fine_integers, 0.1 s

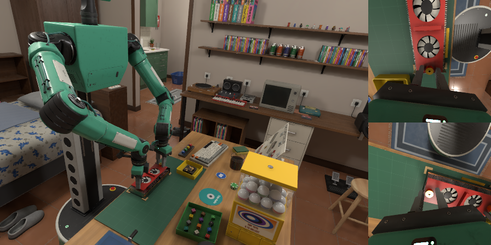R 457 -151 66, 0 1 -100, -45 90 1, 30. L 458 41 67, 1 0 -100, -97 23 -1, 30. Camera 963 -807 773, -38 83 -41, 89 45 8
45707,-15113,6576,7180,-30554,-125,3036,45800,4053,6736,-19524,24591,-113,3035

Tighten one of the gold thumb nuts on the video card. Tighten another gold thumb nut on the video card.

45782,-15144,6536,9967,-29834,-95,3036,45779,4126,6702,-21690,22702,-97,3034
